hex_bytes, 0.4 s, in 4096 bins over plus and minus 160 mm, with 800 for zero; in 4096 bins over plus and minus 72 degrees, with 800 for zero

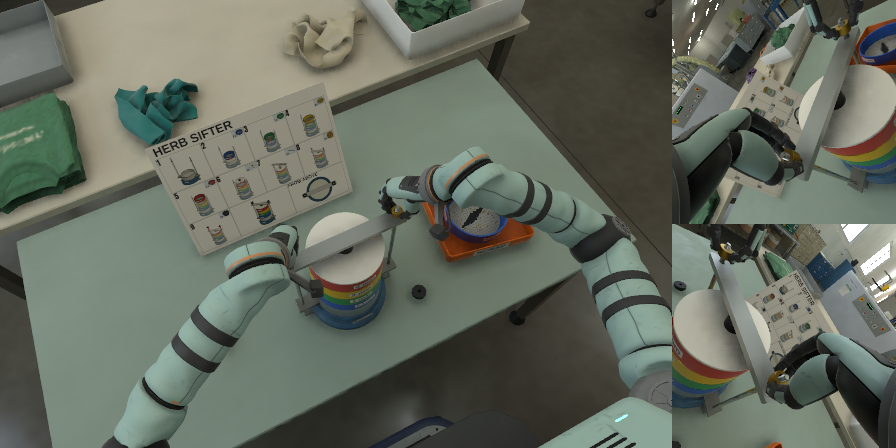R 89 756 420, -1 100 -1, -83 0 56, 14, tips 14 28 103, 17 54 105, 3 54 105. L -104 755 329, 0 100 0, -7 0 -100, 14, tips 13 -25 104, 18 -50 105, 3 -52 105. Base. Camera 1062, -3 89 46, 100 3 0

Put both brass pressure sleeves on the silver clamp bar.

7EC7FC811800800800FFF8008008008008008008008008008117EE811800800800FE9800800800800800800800800800800800800
